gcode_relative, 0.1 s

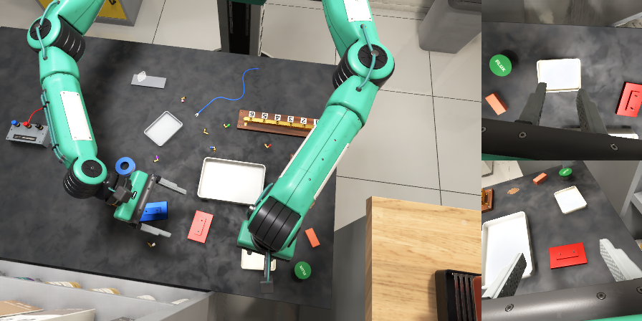R 787 11 127, 7 81 -58, 100 -9 0, 96. L 839 235 129, 16 -2 -99, -9 -100 1, 39. Base. Camera 904 203 880, -35 -7 -94, -20 98 0

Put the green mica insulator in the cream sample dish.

T1 G91 G1 X-0.2 Y-0.6 Z0.0
